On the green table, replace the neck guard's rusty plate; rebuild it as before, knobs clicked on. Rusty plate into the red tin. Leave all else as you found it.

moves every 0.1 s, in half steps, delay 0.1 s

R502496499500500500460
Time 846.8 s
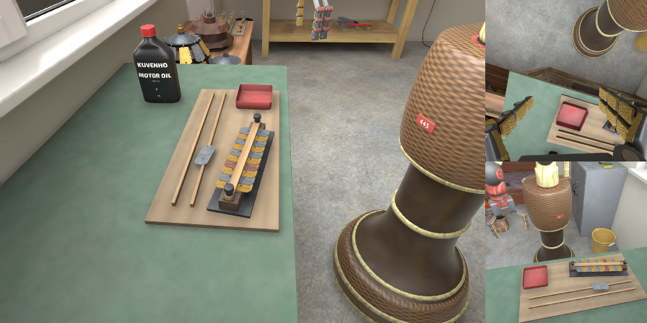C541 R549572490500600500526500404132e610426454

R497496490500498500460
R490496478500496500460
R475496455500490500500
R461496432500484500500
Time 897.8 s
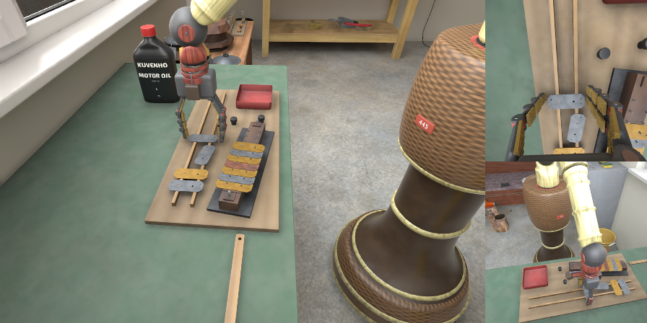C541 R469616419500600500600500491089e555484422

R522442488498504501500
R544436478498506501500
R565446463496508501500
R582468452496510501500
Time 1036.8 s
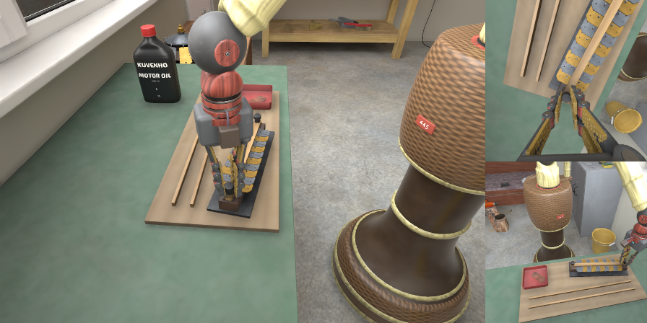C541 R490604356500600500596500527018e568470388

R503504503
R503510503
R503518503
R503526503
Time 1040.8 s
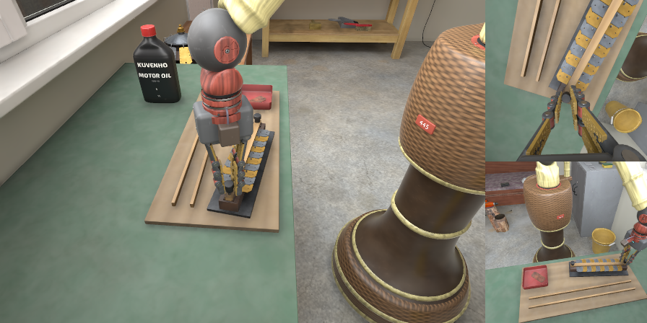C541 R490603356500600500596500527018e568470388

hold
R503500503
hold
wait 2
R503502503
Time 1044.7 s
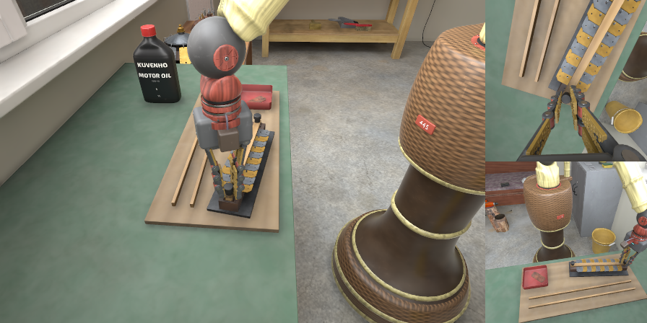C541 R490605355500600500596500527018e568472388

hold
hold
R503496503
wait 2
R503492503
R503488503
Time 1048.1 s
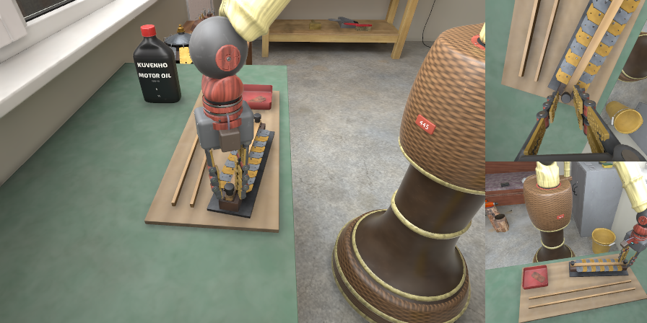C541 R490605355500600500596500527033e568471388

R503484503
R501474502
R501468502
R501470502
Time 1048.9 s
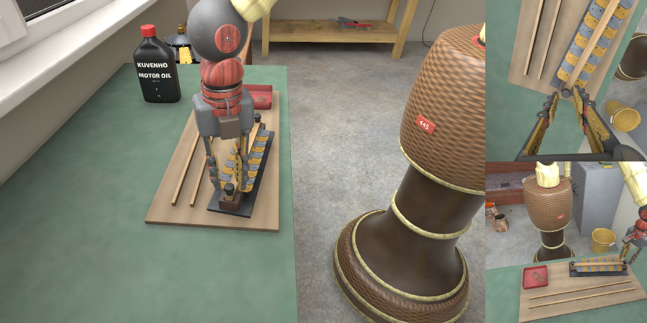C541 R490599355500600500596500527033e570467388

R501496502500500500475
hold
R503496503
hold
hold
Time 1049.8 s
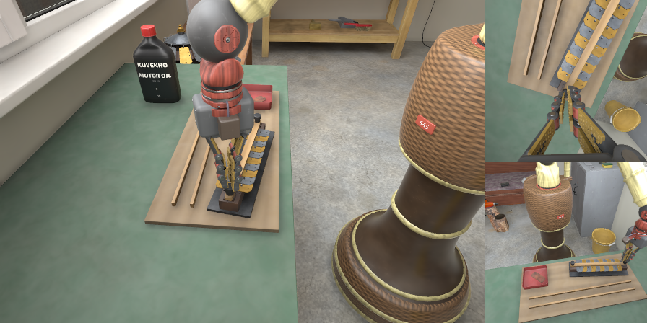C541 R490599355500600500596500527005e570467388

R502500501
R502506501
R501514502
R501518504
R503526503
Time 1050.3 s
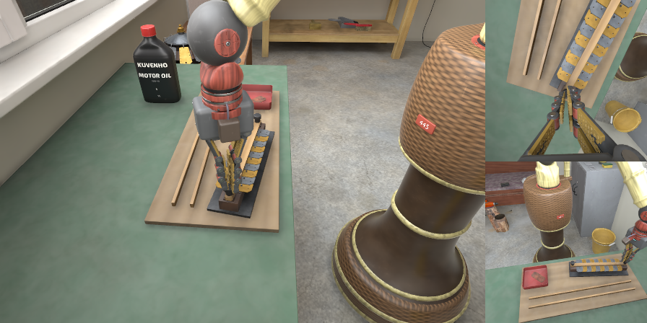C541 R490600355500600500596500527004e569468388

R503536503
R503544503
R503552503
R505558503
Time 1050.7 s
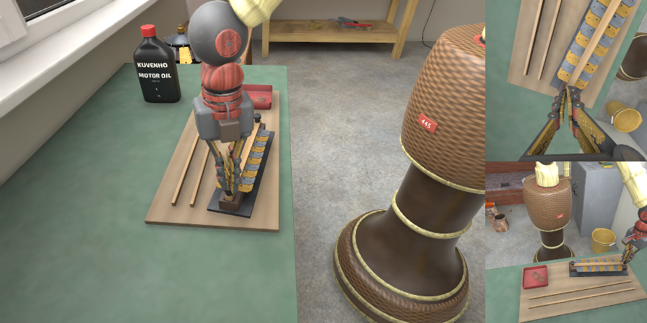C541 R490600355499600500596501527004e568470388

R505560505
R505560503
hold
hold
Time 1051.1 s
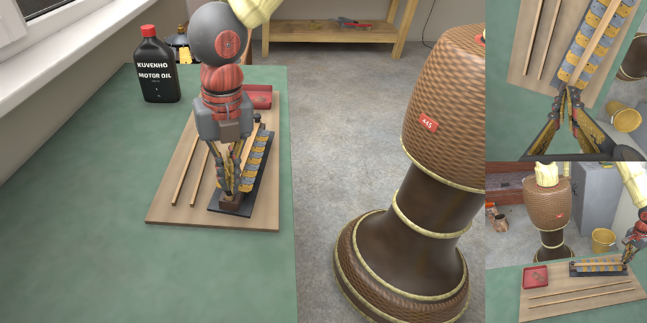C541 R490601355500600500596500527003e567472387

R505554503
R505548503
R505534503
R505520503
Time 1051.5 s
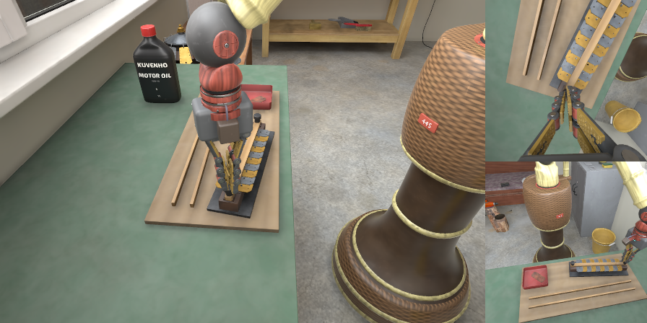C541 R490601355500600501596500527003e567472387

R505506503
R505496503
R505490503
R503486503499500502527
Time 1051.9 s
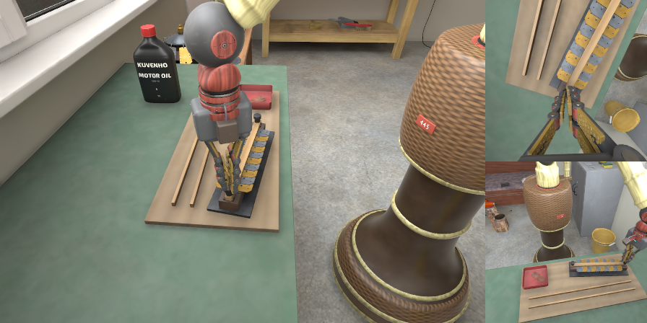C541 R490600355501600501596499527004e568470388

hold
R505488505
hold
hold
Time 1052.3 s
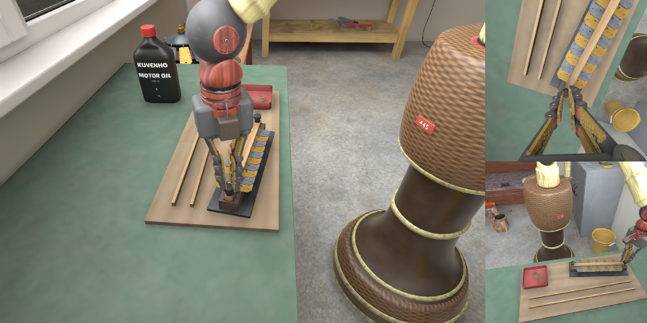C541 R490599355500600500596500527015e569468388

hold
hold
hold
R502498501
R503508503
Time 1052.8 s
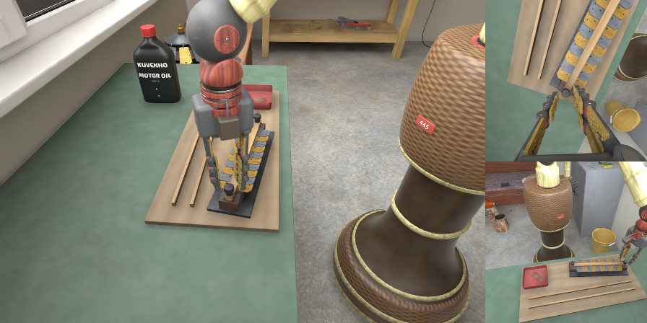C541 R490599355500600500596500527033e569467388

R503520503
R501524504
R501518502
R501508502
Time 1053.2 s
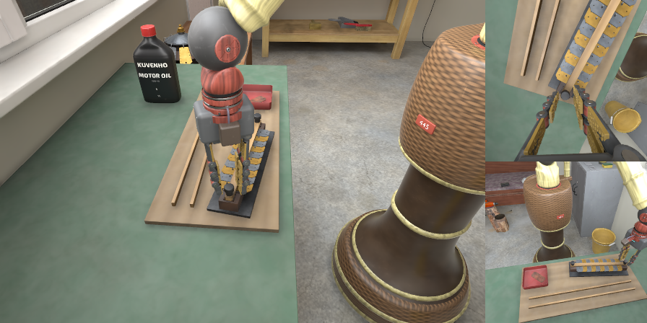C541 R490603355500600500596500527033e568470388

hold
hold
R503496503500500500467
hold
hold
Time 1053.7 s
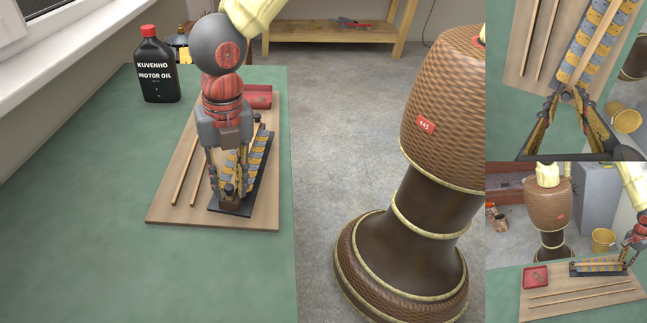C541 R490604355500600500596500527033e568471388

hold
R502496501
hold
hold
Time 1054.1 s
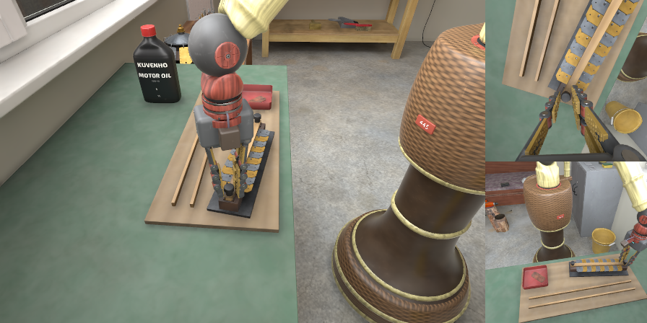C541 R490604355500600501596500527021e568471388

hold
hold
hold
hold
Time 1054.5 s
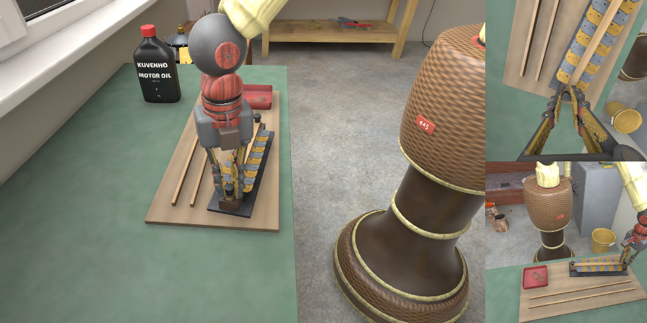C541 R490604355500600500596500527018e568471388

hold
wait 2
R503494503
R503490503
hold
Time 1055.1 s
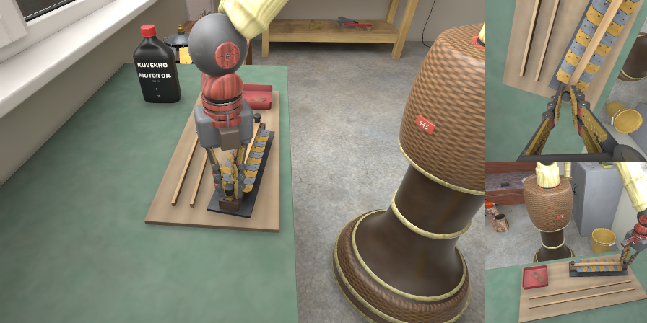C541 R490604355500600500596500527018e568471388

hold
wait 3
R501494504
R501496504500500500520
hold
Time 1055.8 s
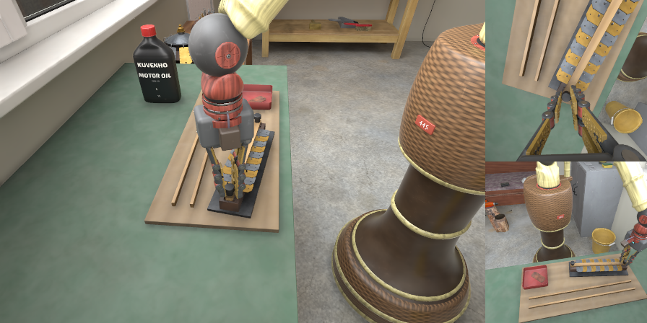C541 R490604355500600500596500527018e568470388

hold
hold
hold
hold
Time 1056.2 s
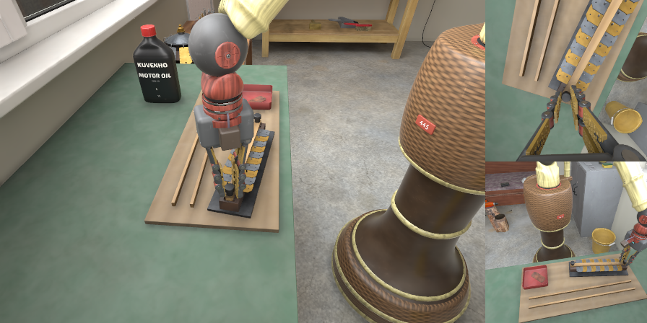C541 R490604355500600500596500527022e568471388

hold
hold
R502496501498500501532
R502486501
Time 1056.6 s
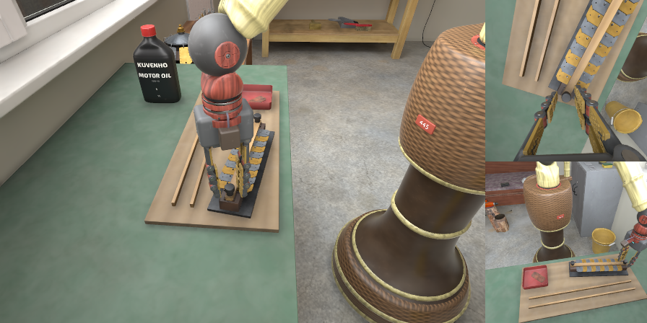C541 R490604355500600501596500527038e568471388

R503472503
R501446502
R501426502
R501410502
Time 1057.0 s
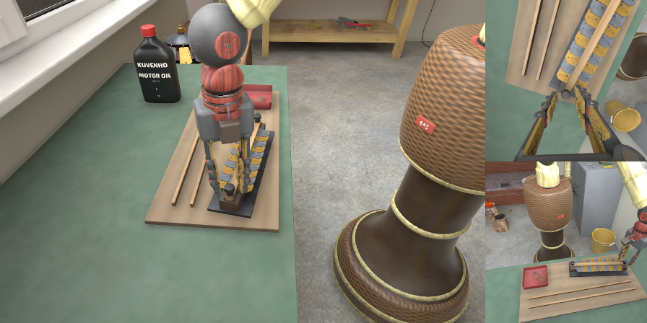C541 R491600355500600500596500527040e570467388

R502408501
R501412502
R501422502
R501444502
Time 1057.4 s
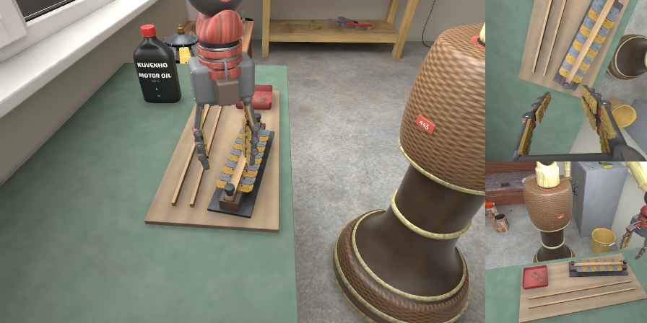C541 R490582355499600500596501527070e574457390

R501464502
hold
R501492504
R503496503
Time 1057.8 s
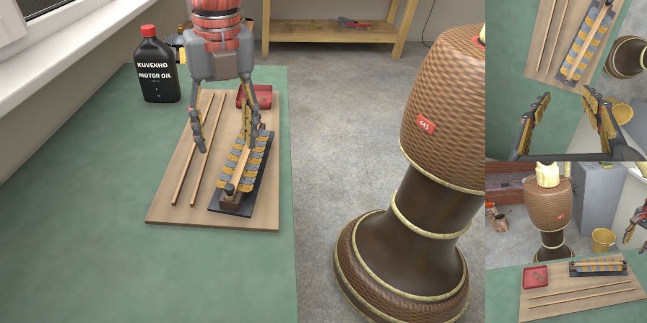C541 R490574355500600500596500527070e576454391

hold
hold
hold
hold
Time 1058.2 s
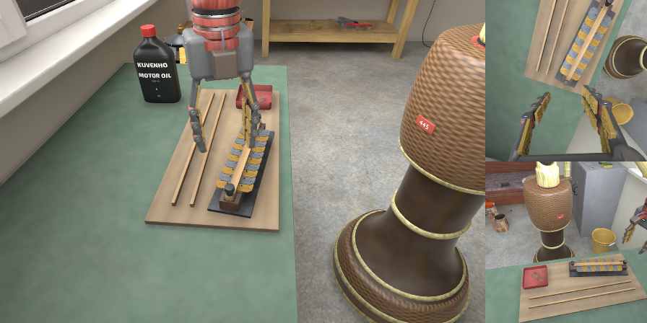C541 R490574355500600500596500527070e576453391

hold
hold
hold
hold
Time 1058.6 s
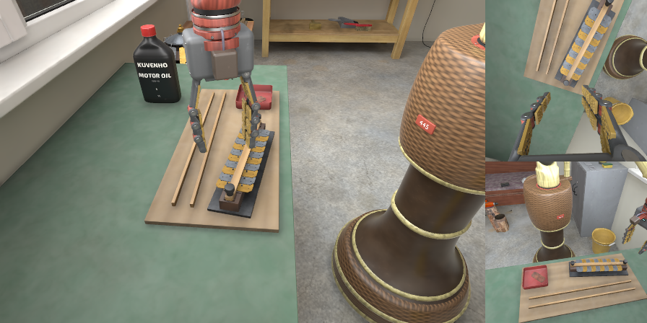C541 R490574355500600500596500527070e576453391

hold
hold
hold
hold
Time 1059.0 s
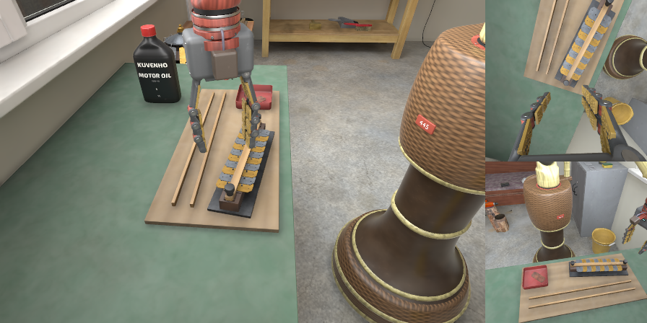C541 R490574355500600500596500527070e576453391

done
